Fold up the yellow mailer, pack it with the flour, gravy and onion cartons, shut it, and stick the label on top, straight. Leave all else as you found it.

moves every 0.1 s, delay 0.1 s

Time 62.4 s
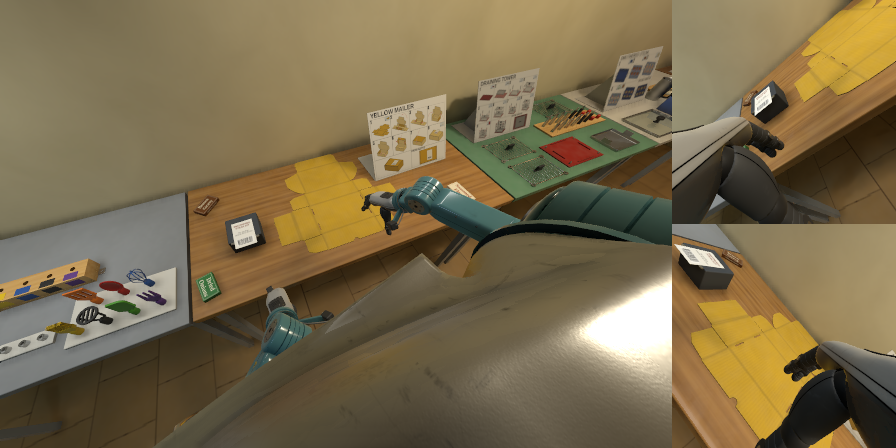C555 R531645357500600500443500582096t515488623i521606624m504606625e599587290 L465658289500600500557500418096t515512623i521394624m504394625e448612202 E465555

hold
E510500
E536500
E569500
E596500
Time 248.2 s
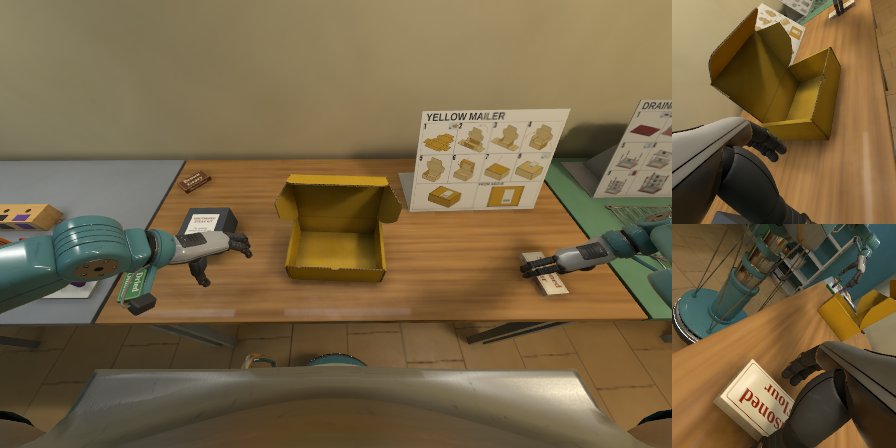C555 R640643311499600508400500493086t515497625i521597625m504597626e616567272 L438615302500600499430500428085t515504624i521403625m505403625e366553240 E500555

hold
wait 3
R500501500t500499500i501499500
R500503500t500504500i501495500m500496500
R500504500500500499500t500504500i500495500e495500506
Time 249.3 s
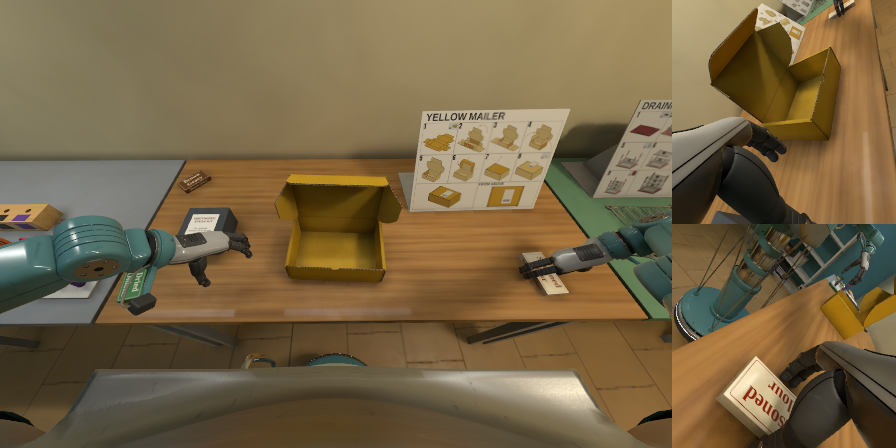C555 R640644311500600508400501493075t515501625i521590625m504592626e614567274 L438615302500600499430500428085t515504624i521403625m505403625e366553241 E500555

Rt500503500i500494500m500495500
Rt500503500i500495500m500495500
Rt500503500i500495500m500495500
Rt500503500i500495500m500495500
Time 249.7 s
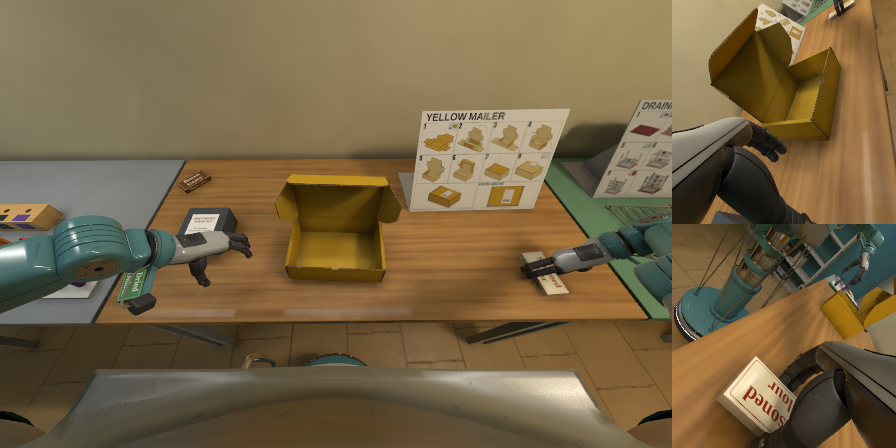C555 R640644311500600508400501493065t515504625i521582625m504586626e614567274 L438615302500600499430500428085t515504624i521403625m505403625e366553241 E500555

Rt500503500i500495500m500495500
Rt500503500i500495500m500495500
Rt500499500i500500501m500495500
R499501499i500501500m500494500e503503495
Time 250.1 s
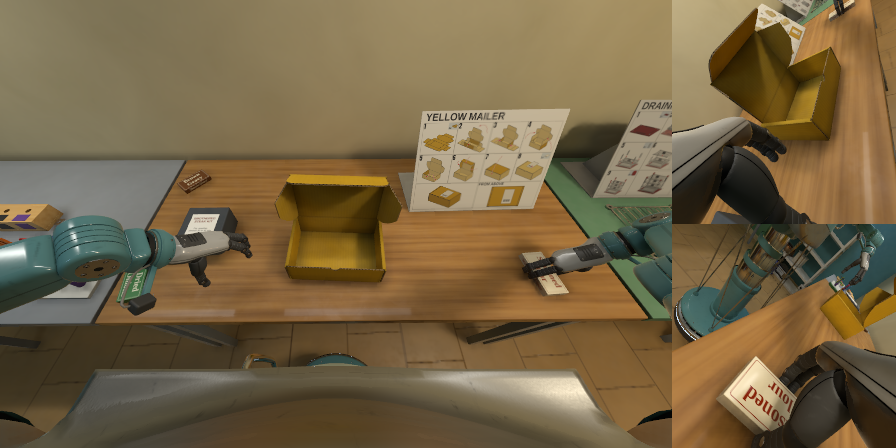C555 R640644311500600508400501493057t515507625i521577625m504580626e614567274 L438615302500600499430500428085t515504624i521403625m505403625e366553241 E500555

R499502498m500498500e508503489
Rt500506500i500496499e507503489
Rt500512500i500493499m500499499
R500501500t501516499i500491499m500497499
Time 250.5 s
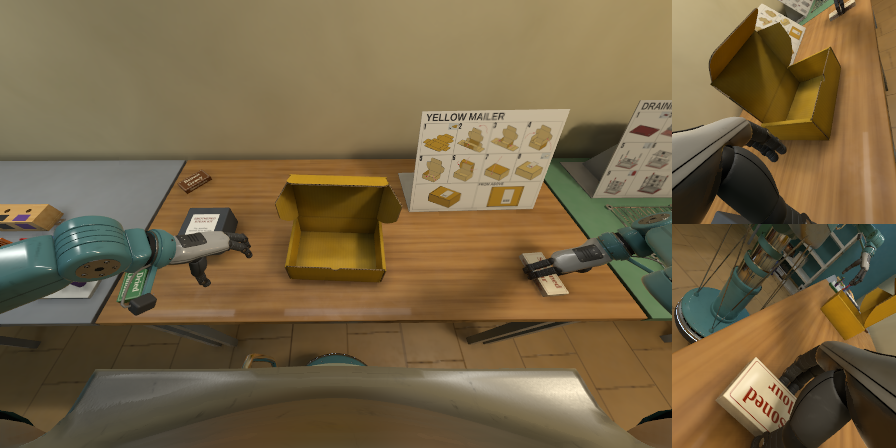C555 R640644311500600508400501493057t515506625i521578625m504577626e616568271 L438615302500600499430500428085t515504624i521403625m505403625e366554241 E500555

Rt501514499m500496499
Rt501514499i500490499m500494499
hold
hold
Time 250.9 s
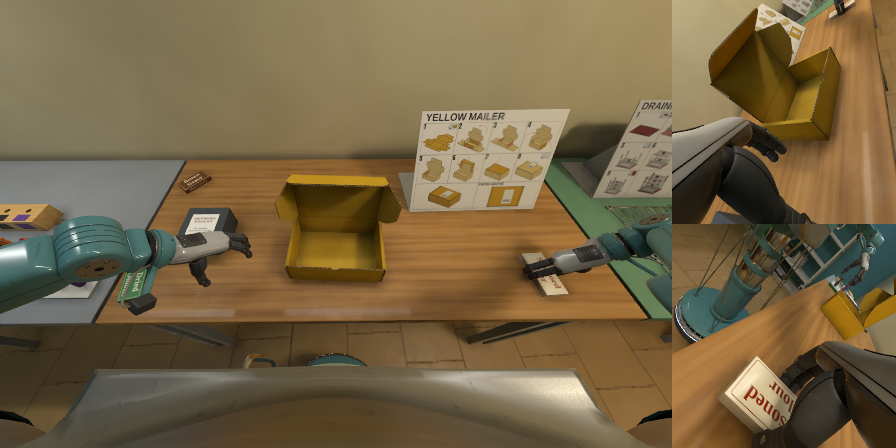C555 R639644311500600508400501493054t515508625i521576625m504577626e617568270 L438615302500600499430500428085t515504624i521403625m505403625e366554241 E500555

R501489500
R501476500
R500468499
R498464500
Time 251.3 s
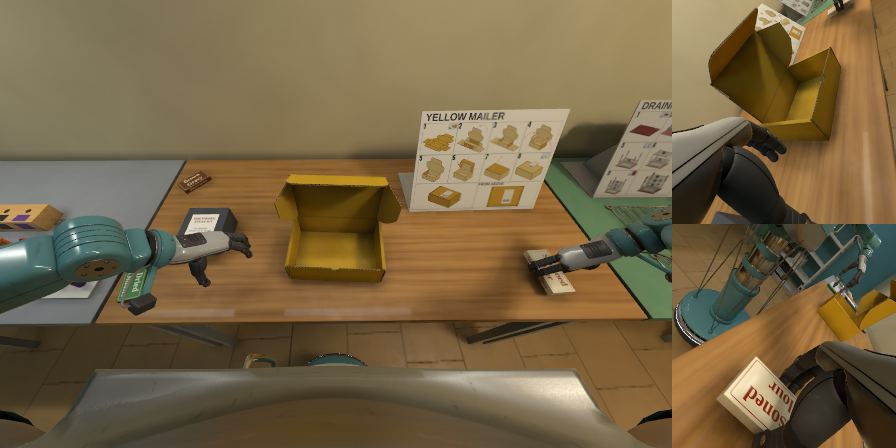C555 R640636311501600508400501493053t515508625i521576625m504577626e623565261 L438615302500600499430500428085t515504624i521403625m505403625e366554241 E500555

R495455500500501501500 L500500501
R486455500500505501500
R470465499501511501500e520466464
R455479499501515501500
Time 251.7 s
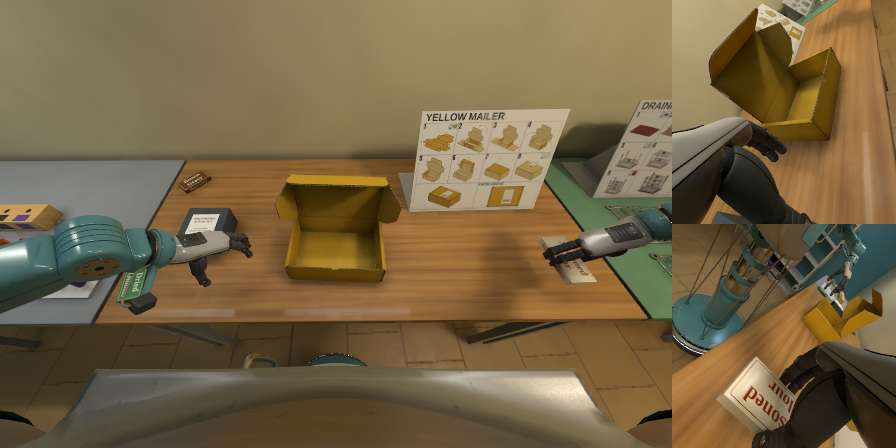C555 R635621311501600509400501498053t515508625i521576625m504576626e629558252 L438615302500600499430500428085t515504624i521403625m505403625e366554241 E500555

R447491498500518501500
R444497499500519501500
R444500499500519502500
R445500499500519502500
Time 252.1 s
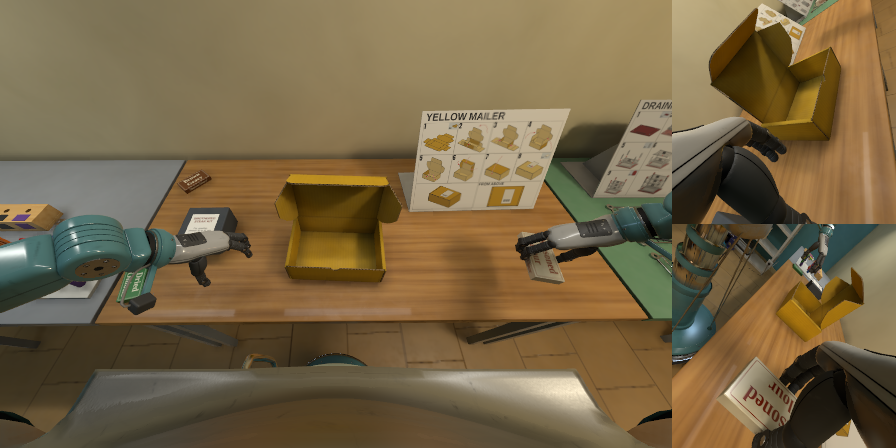C555 R610617310504600507404502527053t515508625i521576625m504576626e634539239 L438615302500600499430499428085t515504624i521403625m505403625e366554241 E500555

R445501500501520501500
R446501499501519501500
R448500500501518501500
R450499500501517501500
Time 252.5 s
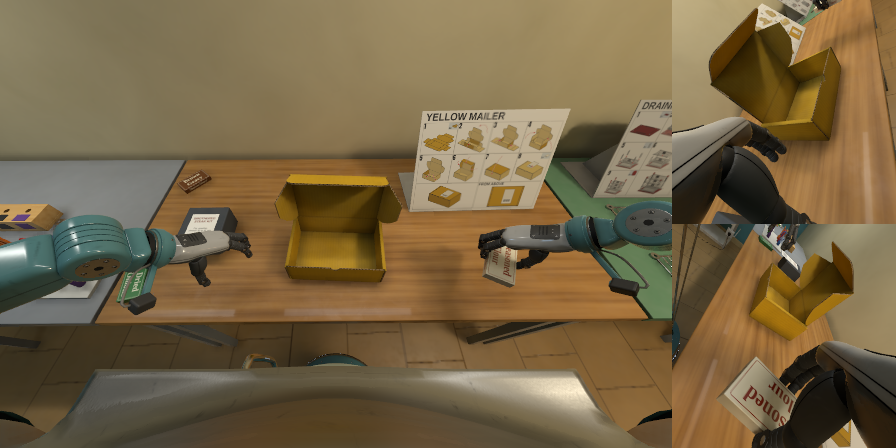C555 R591617309505600506413502549053t515508625i521576625m504576626e635536238 L438615302500600499430499428085t515504624i521403625m505403625e366554241 E500555

R451499500501516501500
R451500500500516501500
R449500500500518501500
R447499501501519500500
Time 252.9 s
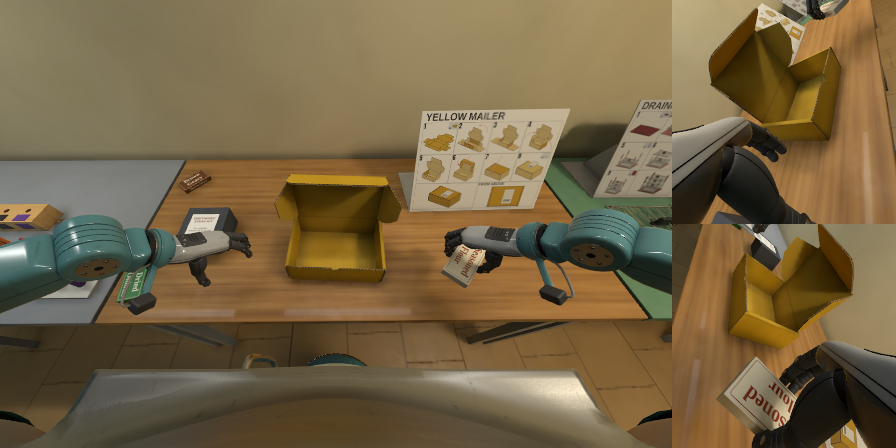C555 R567617308506600505429501570053t515508625i521576625m504576626e633552242 L438615302500600499430499428085t515504624i521403625m505403625e366554241 E500555

R446499501501520500500
R446499501501520500500
R446499500501520500500
R445499500500519500500e439559532
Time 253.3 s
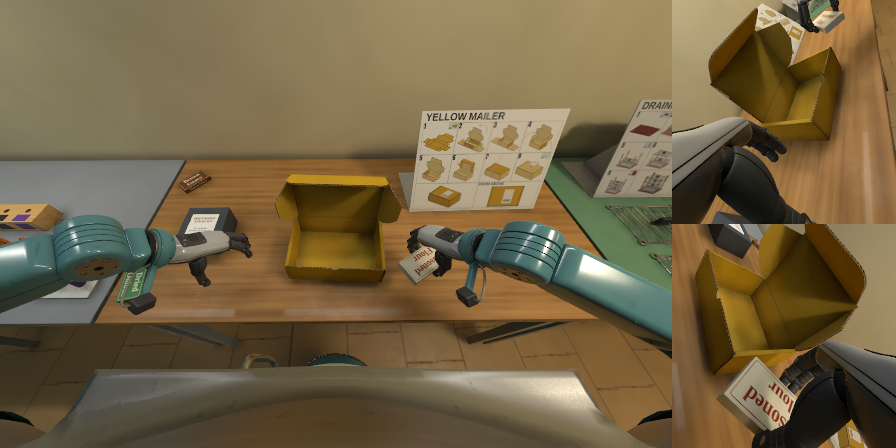C555 R547617308507600504449500586053t515508625i521576625m504576626e622575249 L438615302500600499430499428085t515504624i521403625m505403625e366554241 E500555

R445500499500519500500e432549532
R445500499500519500500e427539528
R445500499500519500500e424530524
R445500499500518500500e424520520
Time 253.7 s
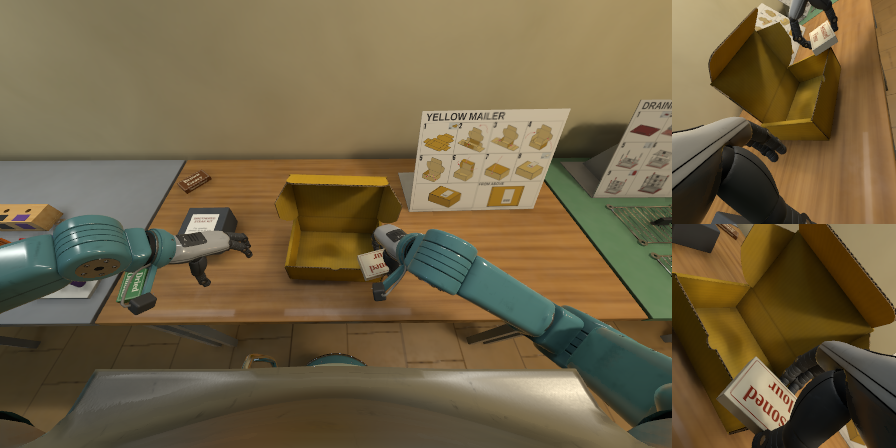C555 R523617308507600502475500597053t515508625i521576625m504576626e594597261 L438615302500600499430499428085t515504624i521403625m505403625e366554241 E500555

R444500499500518500500e425513513
R445499499500518500500e418514491
R463499499500512500500e438512480
R485500498500505500500e472506486
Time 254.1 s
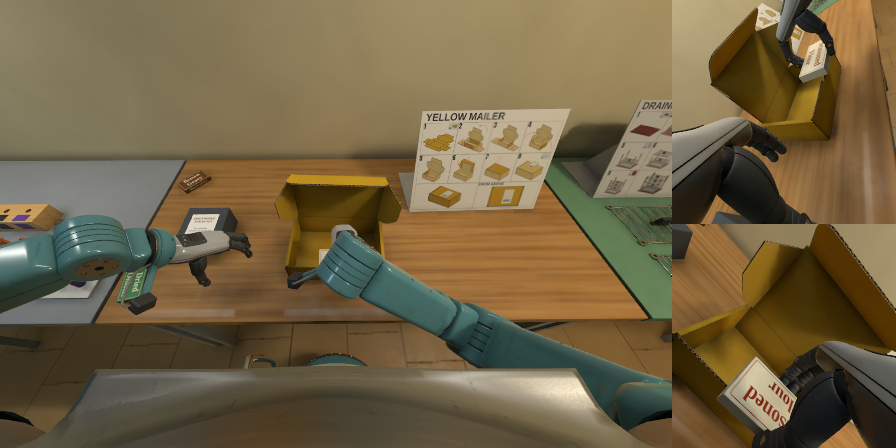C555 R501617307508600499502501600053t515508625i521576625m504576626e561605265 L438615302500600499430499428085t515504624i521403625m505403625e366554241 E500555

hold
hold
R501503517
R501506533
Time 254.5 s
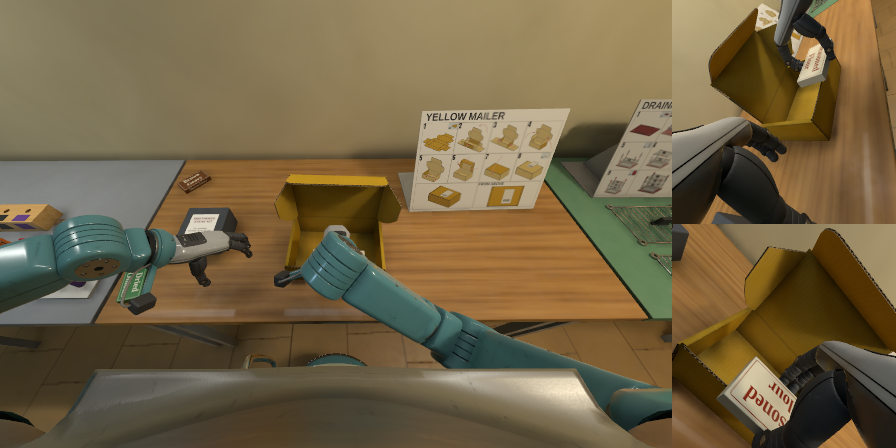C555 R499617308508600500504500600053t515508625i521576625m504576626e553606261 L438615302500600499430500428085t515504624i521403625m505403625e366554241 E500555

R502511540
R502517536
R502527525
R501536513
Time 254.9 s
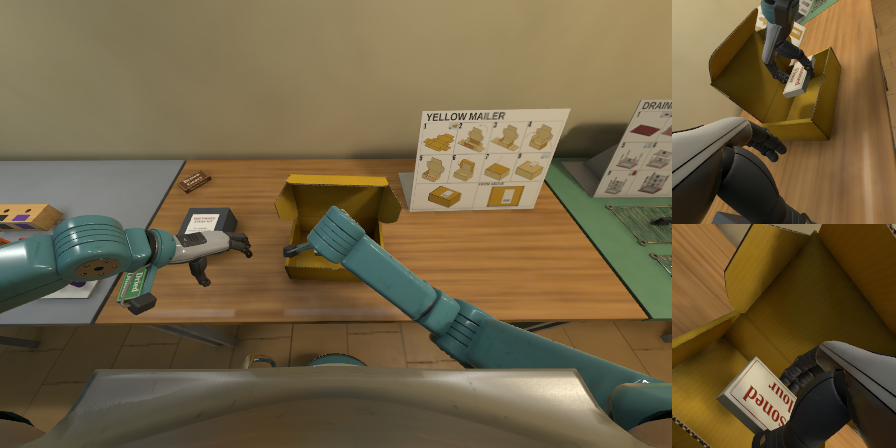C555 R500623323508600499504501600053t515508625i521576625m504576626e554604266 L438615302500600499430500428085t515504624i521403625m505403625e366554241 E500555

R500540505
R500539502e507504492
R500530500
R500519500
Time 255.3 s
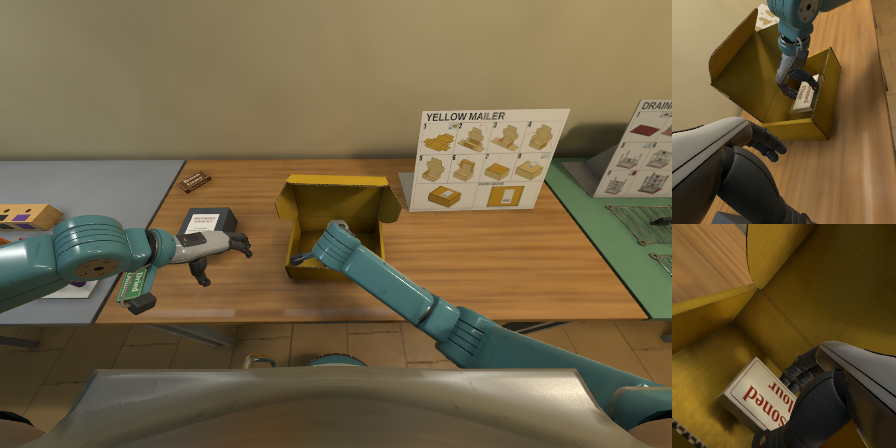C555 R500640326508600499504500600053t515508625i521576625m504576626e556606263 L438615302500600499430500428085t515504624i521403625m505403625e366554241 E500555

R500509500
hold
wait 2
Rt500507500i500495499m500498499
Rt501500500i500499500m500499500
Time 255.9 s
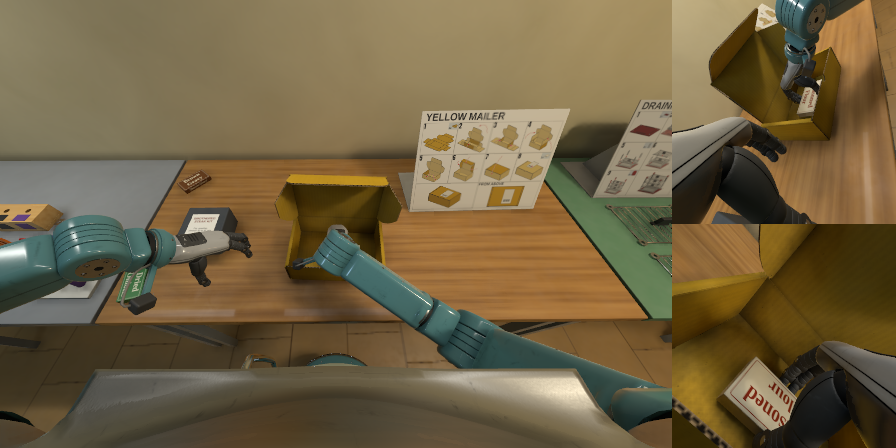C555 R500642326508600500504500600054t515508625i521576625m504577626e557606262 L438615302500600499430500428085t515504624i521403625m505403625e366554241 E500555

Rt500499500i500501500m500501500
Rt500499500i500502500m500502500
Rt500499500i500503500m500503500
Rt500498500i500503500m500503500
Rt500493500i500512500m500512500
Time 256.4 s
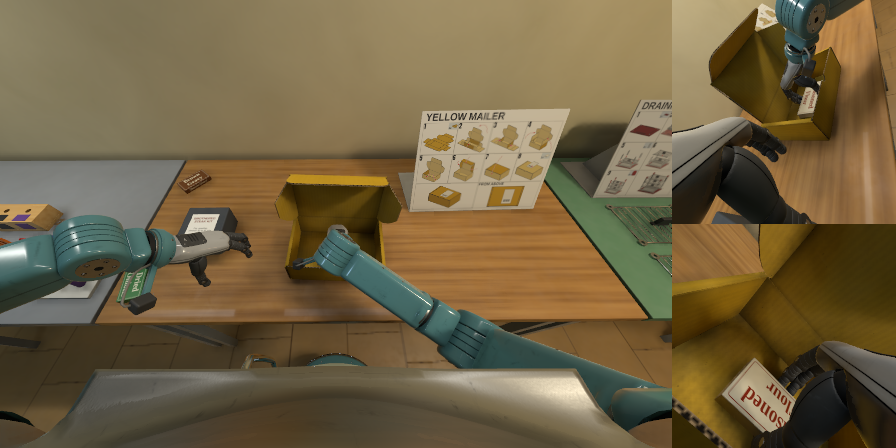C555 R500642326508600500504500600058t516505624i521578625m504579626e557606262 L438615302500600499430500428085t515504624i521403625m505403625e366554241 E500555

Rt499495500m500510500
Rt499498500
Rt500502500
R500490499t500503500
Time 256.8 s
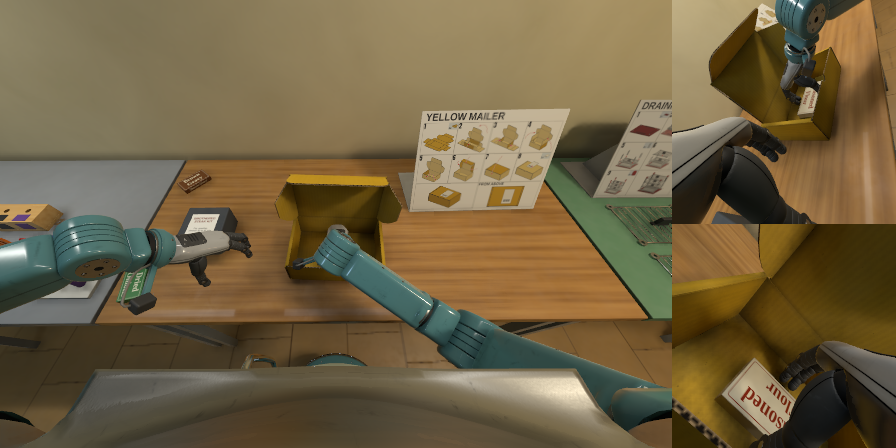C555 R500642326508600500504500600074t515501625i522590626m504589626e557606262 L438615302500600499430500428085t515504624i521403625m505403625e366554241 E500555

R500472499
R500459499
R500455498t500501500
R500460488
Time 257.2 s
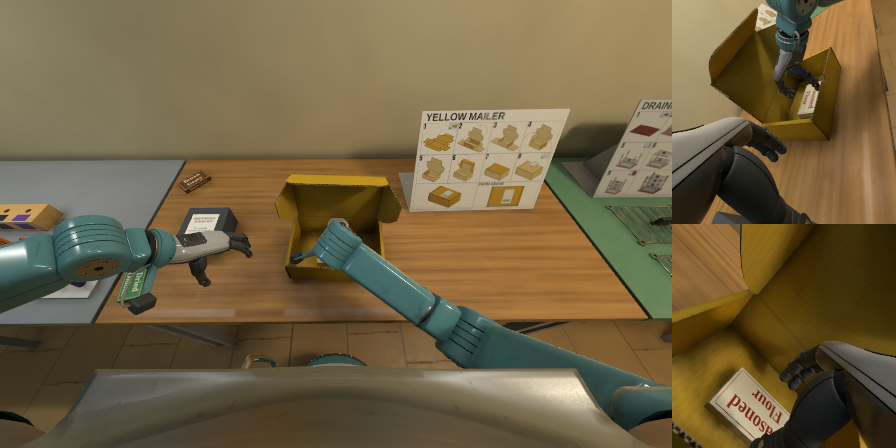C555 R500632325508600500504500600072t515503625i522590625m504589626e556605264 L438615302500600499430500428085t515504624i521403625m505403625e366554241 E500555

R499469472500500499500e497500500
R498480457e499504491
R498488449e496509479
R498493458e491511471
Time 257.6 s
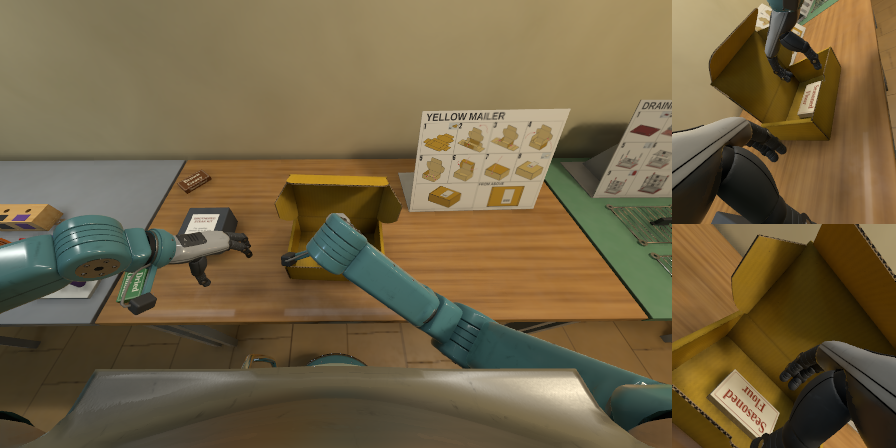C555 R500618312508600501503499600072t515504625i521590625m504589626e554606261 L438615302500600499430500428085t515504624i521403625m505403625e366554241 E500555

R499498478e492507480
hold
hold
R500500500
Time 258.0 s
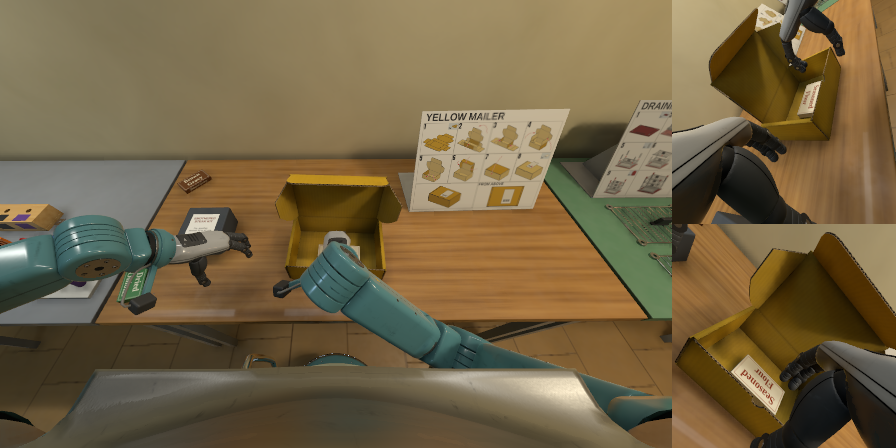C555 R499617304508600500504500600072t515504625i521590625m504589626e552608256 L438615302500600499430500428085t515504624i521403625m505403625e366554241 E500555

R510499499500496500500 L488500499500503500500
R529499499500488501500 L466501499500508500500
R543499499499483502500 L449501500500511500500
R547499499499482502500 L444500501500512500500
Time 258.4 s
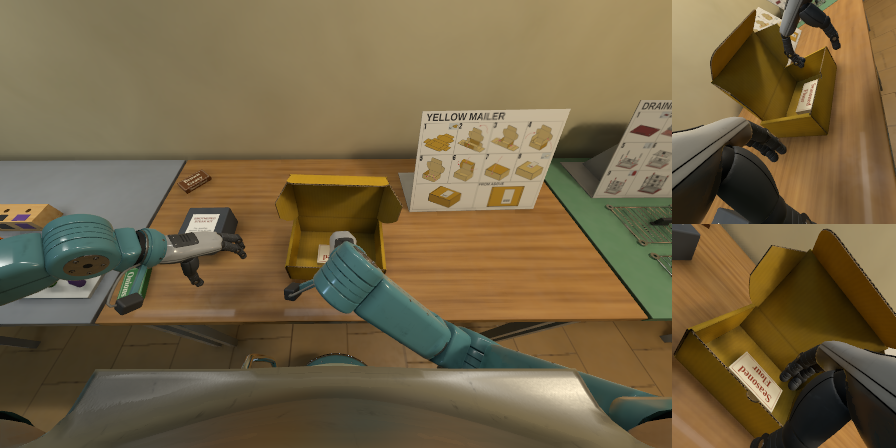C555 R505617304508600501496500600072t515504625i521590625m504589626e559608255 L432615302500600499426499433085t515504624i521403625m505403625e364546239 E500555

R547499499499481502500 L443500502500512500500
R546498499499481502500 L443501502500512500500
R547498499499482502500e566478485 L444500501500512500500
R547499500499482502500 L444499500500513499500
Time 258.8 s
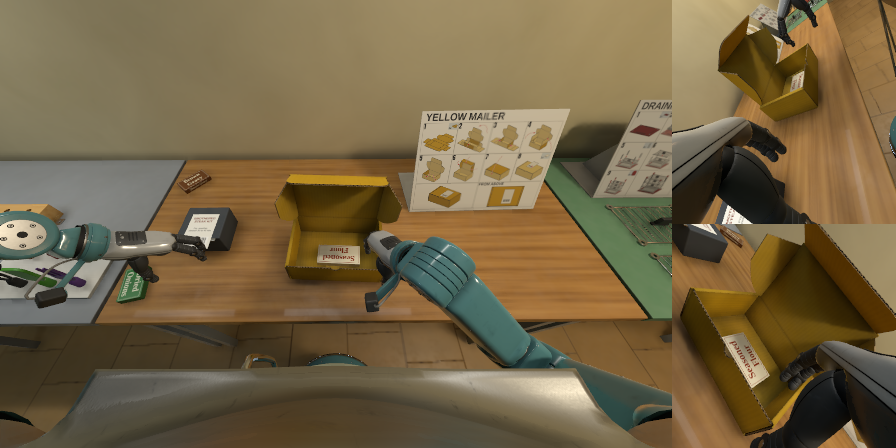C555 R527616303504600501465501594072t515504625i521590625m504589626e592603248 L404615302500600500415499448085t515504624i521403625m505403625e363530234 E500555

R546499500499481502500 L445499501500513499500
R546498498499481502500 L445500501500512500500
R547498498499481502500 L445503500500512501500
R547499498499482502500 L445506501500513501500
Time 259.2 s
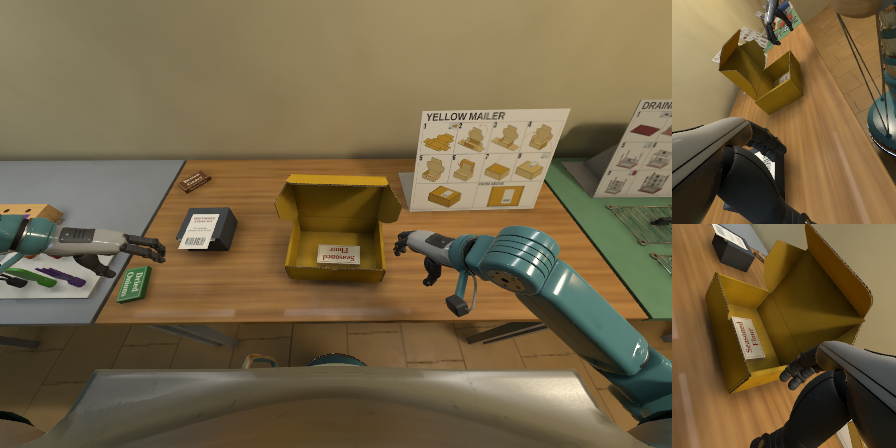C555 R547615303501600501441500581072t515504625i521590625m504589626e618584238 L381615302501600500407501463085t515504624i521403625m505403625e363535235 E500555

R535499499499486502500 L454518500500511501500
R517499500500493501500 L471536499499506501500
L486538499499503501500
L496522500
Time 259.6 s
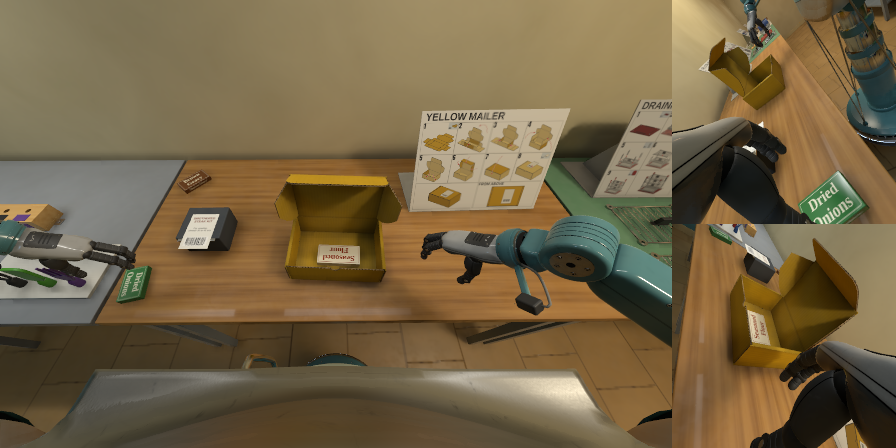C555 R559615303499600501428499570072t515504625i521590625m504589626e627571234 L364625302501600500403501475085t515504624i521403625m505403625e365550241 E500555

R500500500
hold
hold
L501516501
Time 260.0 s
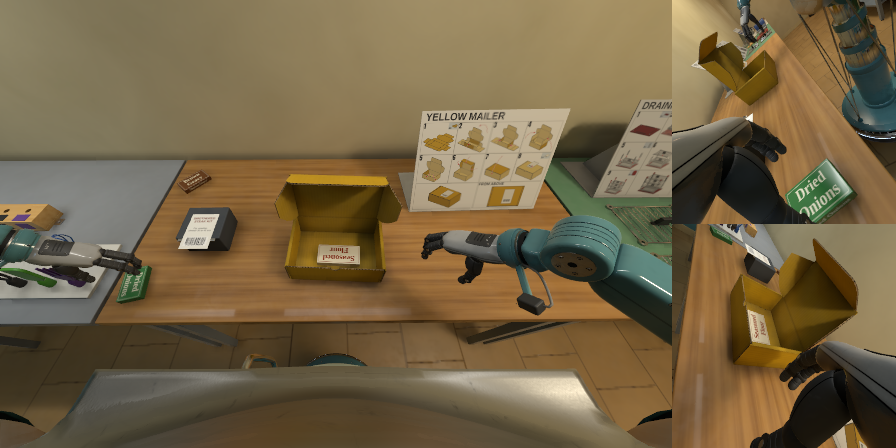C555 R559615303499600500428499570072t515504625i521590625m504589626e626571235 L364628302500600500403500476085t515504624i521403625m505403625e365551242 E500555

L501531501
L501532501
L500524500
L500519500
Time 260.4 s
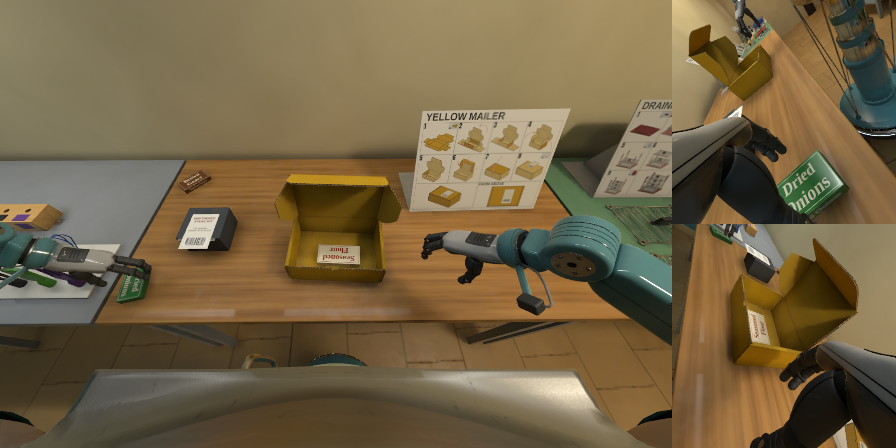C555 R559615303499600500428499570072t515504625i521590625m504589626e627571235 L364638303500600500403500476085t515504624i521403625m505403625e368560245 E500555

L500517500
L501511500
hold
L500500500
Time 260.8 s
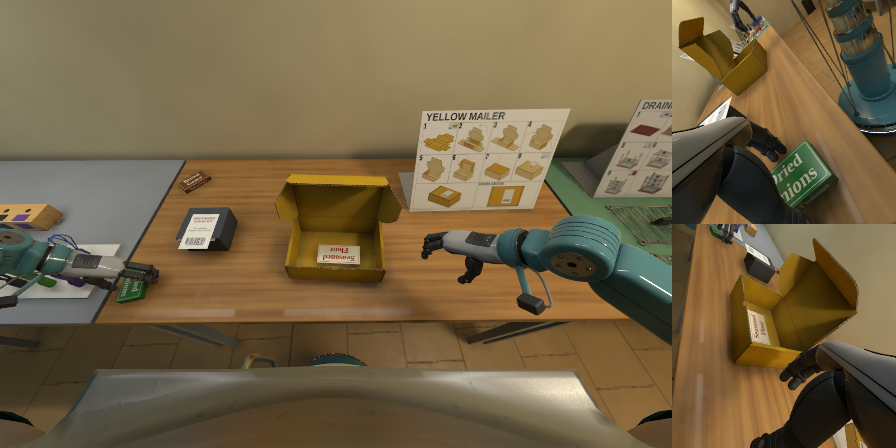C555 R559615303499600500428499570072t515504625i521590625m504589626e627571235 L364644303500600500403500476085t515504624i521403625m505403625e370563247 E500555

hold
Lt500498500i500503500m500503500
Lt500495500i500505500m500505500
Li500505500
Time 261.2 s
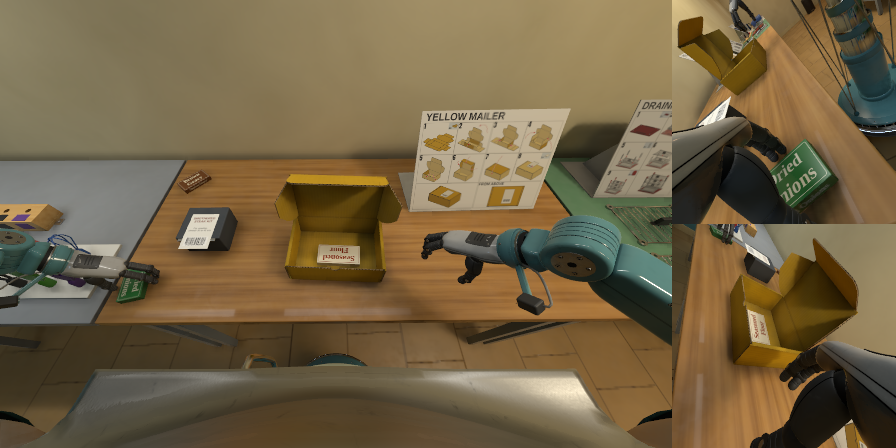C555 R559615303499600500428499570072t515504625i521590625m504589626e627571235 L364644303500600500403500476084t515503624i521404625m505404625e370563247 E500555

Lt500496500i500505500m500505500
Lt500496500i500505500m500505500
Lt500496500i500505500m500505500
Lt500496500i500505500m500505500
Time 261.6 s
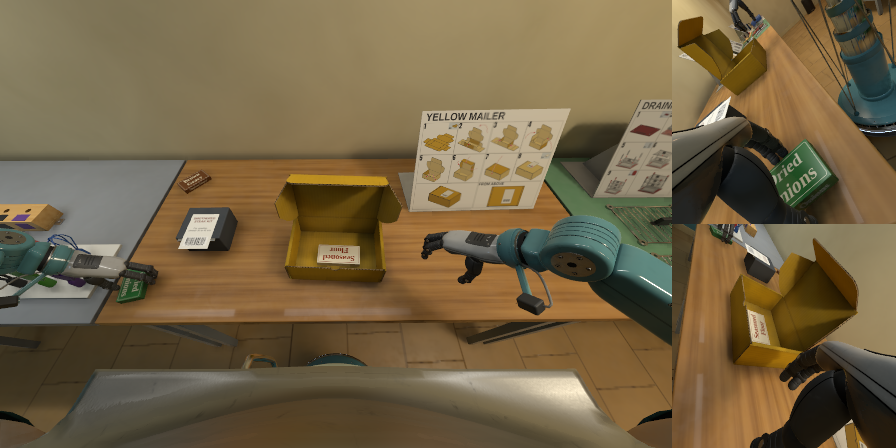C555 R559615303499600500428499570072t515504625i521590625m504589626e627571235 L364644303500600500403500476072t515498625i521411625m505410625e370563247 E500555

Lt500496500i500505500m500505500
Lt500496500i500505500m499505500
Lt500496500i500505500m499505500
Lt500496500i500505500m500505500
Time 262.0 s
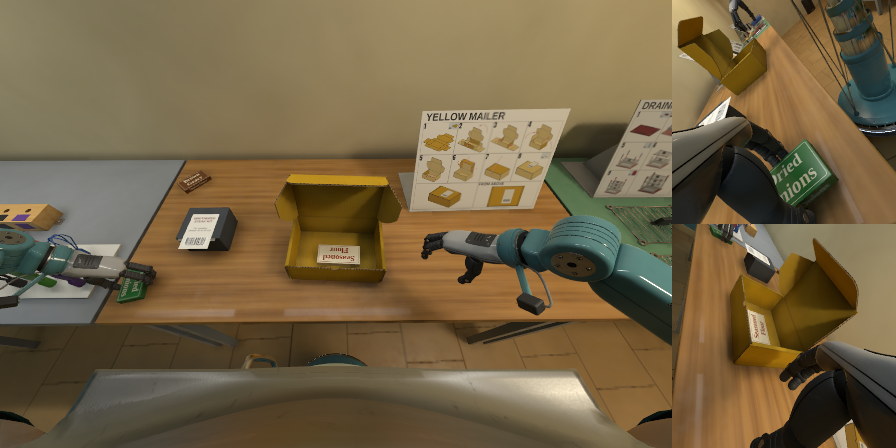C555 R559615303499600500428499570072t515504625i521590625m504589626e627571235 L364644303500600500403500476061t515493625i521417625m504417625e370563247 E500555

Lt500496500i500505500m500505500
Lt500496500i500505500m500505500
Lt500499500i500501500m500501500
Lt500494500i500503500m500501500
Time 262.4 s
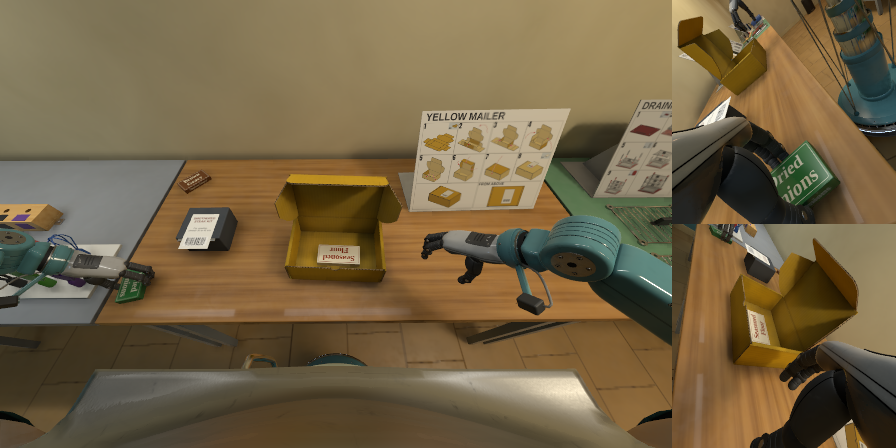C555 R559615303499600500428499570072t515504625i521590625m504589626e627571235 L364644303500600500403500476053t515490625i521422625m504422626e370563247 E500555

Lt500488499i500505499m500502499
Lt501485499i500508499m500504499
Lt501487499
Lt501486499i500510499m500507499
hold
Lm500506499
L500496500
L500478500
L500458500
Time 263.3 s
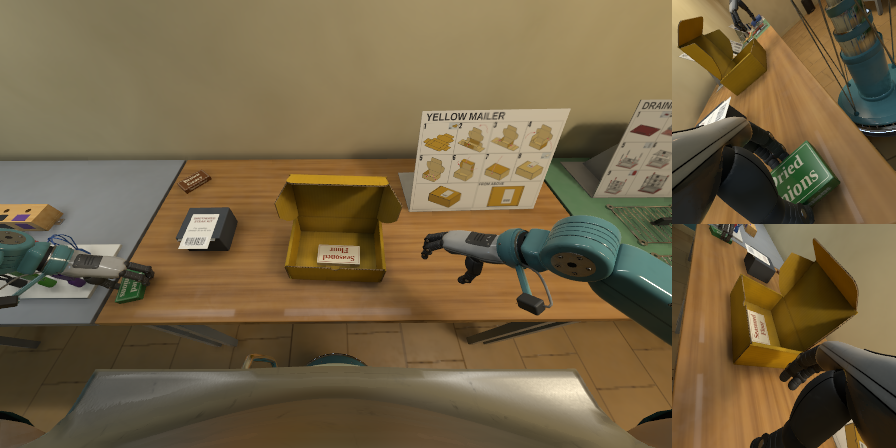C555 R559615303499600500428499570072t515504625i521590625m504589626e627571235 L364644303500600500403500476051t515489625i522423625m504422626e370563247 E500555

L502447500
L507449501500499500500
L522460504500495499500
L538472506500491499500
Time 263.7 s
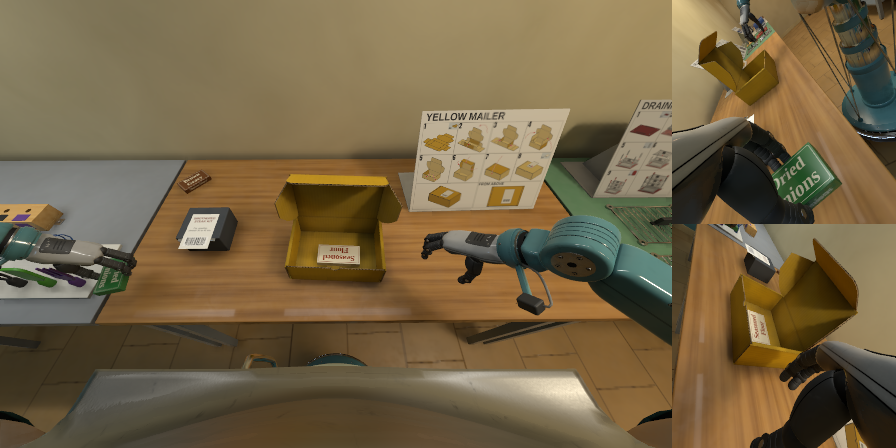C555 R559615303499600500428499570072t515504625i521590625m504589626e627571235 L365624303499600500403499475051t515489625i522423625m504423626e365549241 E500555

L548486507499489499500
L552495507500488499500
L553500508500488499500
L553500508500488499500
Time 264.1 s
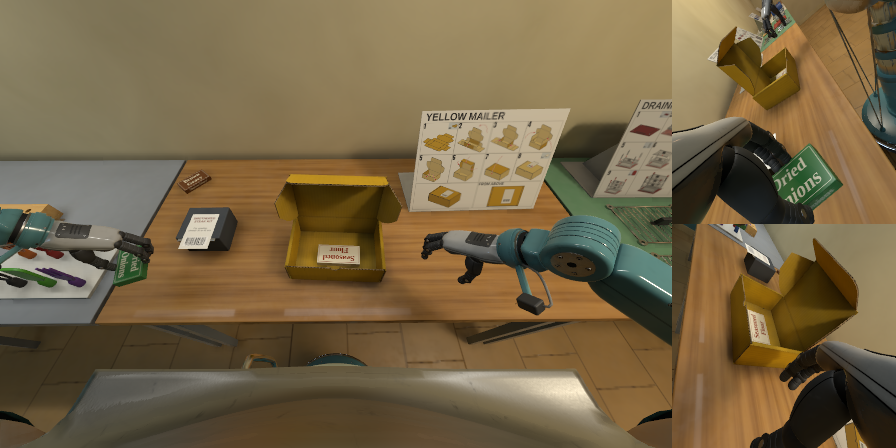C555 R559615303499600500428499570072t515504625i521590625m504589626e626571235 L384616306499600500408499461051t515489625i522423625m504423626e363537237 E500555

L554501509501487500500
L554501509501487500500
L554500509500488499500
L553499509500488499500
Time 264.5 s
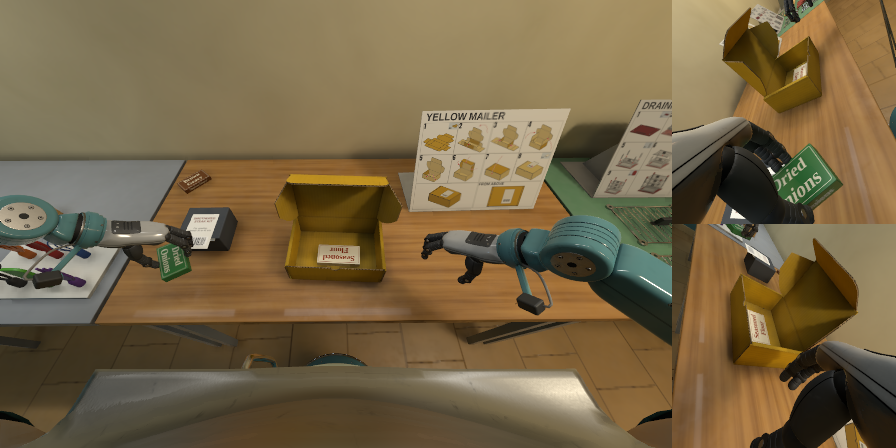C555 R559615303499600500428499570072t515504625i521590625m504589626e626571235 L406617309499600499416499445051t515489625i522423625m504423626e363540237 E500555

L553499508500488499500e506530515
L553500508501487499500
L553500507501487500500
L553500505500486500500
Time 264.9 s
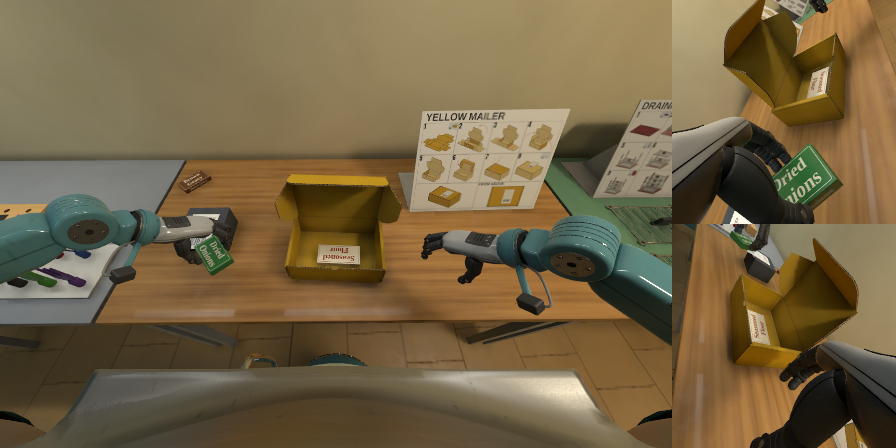C555 R559615303499600500428499570072t515504625i521590625m504589626e626571235 L429617313500600499427500432051t515489625i522423625m504423626e366553243 E500555

L553499503500485500500
L553500499501484500500
L553501496501483500500
L553500494500482500500
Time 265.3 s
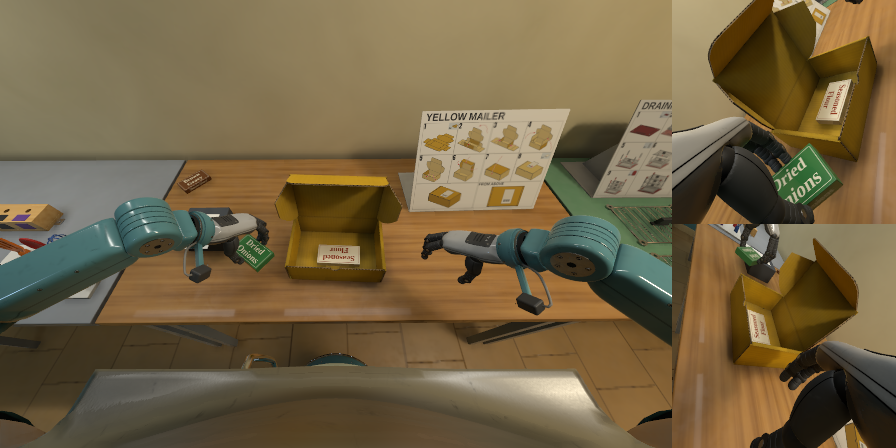C555 R559615303499600500428499570072t515504625i521590625m504589626e626571235 L452617314500600499443499418051t515489625i522423625m504423626e377574254 E500555

L553500492500481500500
L553501492501481500500
L553501492501482500500
L553500491500483500500
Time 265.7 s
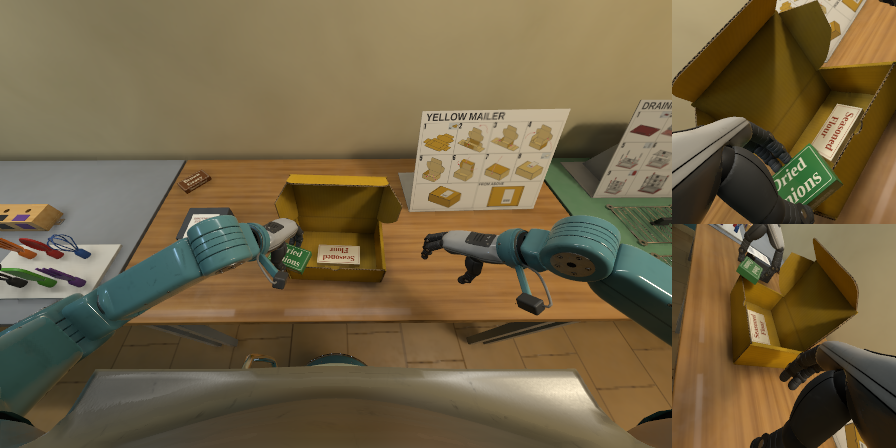C555 R559615303500600500428499570072t515504625i521590625m504589626e626571235 L474617311500600500468500405051t515489625i522423625m504423626e401593264 E500555

L553500491500482500500
L550500492500483501500e565510510
L532500494500490501500
L512499498
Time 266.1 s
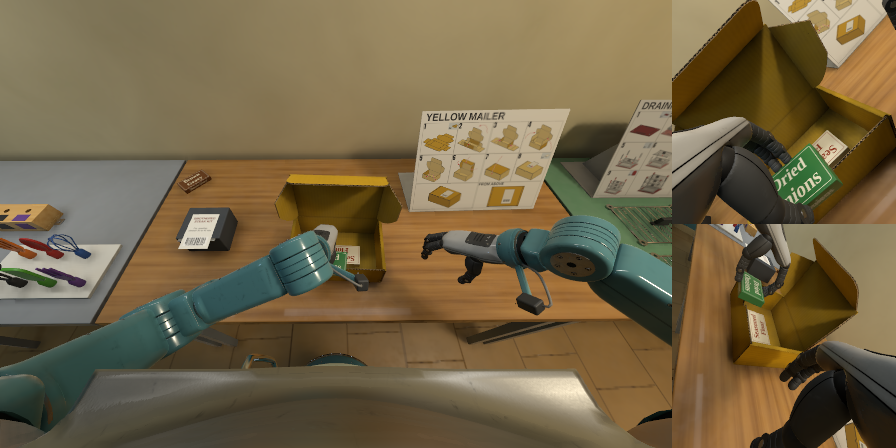C555 R559615303500600500428499570072t515504625i521590625m504589626e626571235 L496618308500600499493499400051t515489625i522423625m504423626e430601270 E500555

hold
hold
R500500500 L500503516
L501506531
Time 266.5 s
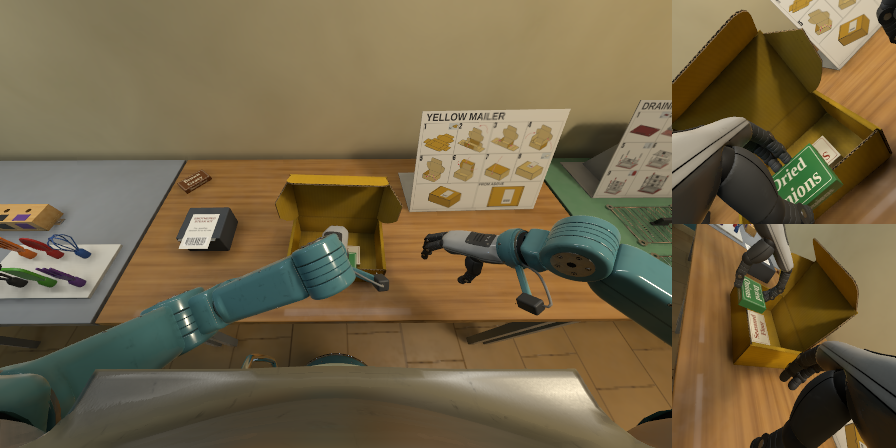C555 R559615303499600500428499570072t515504625i521590625m504589626e627571235 L499617307500600500496500400051t515489625i522423625m504423626e434601270 E500555

L501509538
L501511535
L501520526
L501529517501500499500e496501498
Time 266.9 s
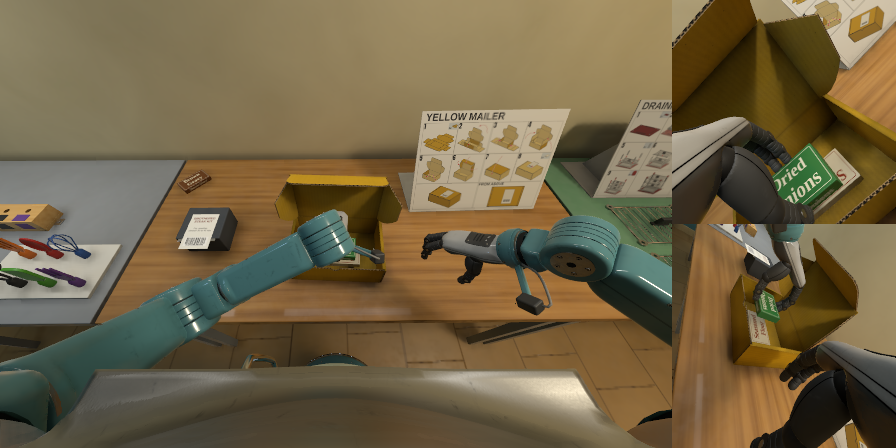C555 R559615303499600500428499570072t515504625i521590625m504589626e626571235 L500621321499600499496499400051t515489625i522423625m504423626e434599274 E500555

L500534508e495504494
L500533503e496505492
L500526501
L500516500
